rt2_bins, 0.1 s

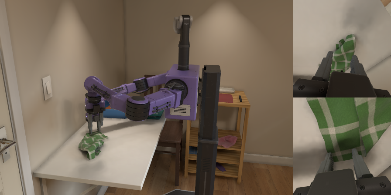R 594 48 797, 0 0 -100, 70 72 0, 46. L 462 316 972, 0 0 -100, 82 57 0, 44. Base. Camera -71 1509 1526, 21 -93 -31, -98 -22 0

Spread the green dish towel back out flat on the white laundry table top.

0 128 128 126 128 128 128 131 128 128 128 128 128 128 136 128 128 128
